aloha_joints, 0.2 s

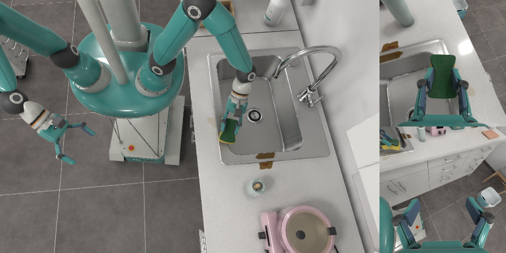R joints -19 7 118 32 31 95, 453 -5 1126, 35 67 -65, 93 -31 19, 96. L joints 71 -2 128 52 42 56, 293 480 970, 62 -12 -78, -18 -98 0, 39. Torso joints 536. Camera 646 341 1920, -35 -2 -94, -7 100 1
[1.238, -0.040, 2.242, 0.906, 0.740, 0.969, 0.41, -0.339, 0.117, 2.053, 0.559, 0.535, 1.650, 1.00, 0.536]

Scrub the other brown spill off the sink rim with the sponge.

[1.101, 0.013, 2.197, 1.027, 0.583, 1.069, 0.40, -0.338, 0.118, 2.053, 0.559, 0.535, 1.649, 1.00, 0.536]
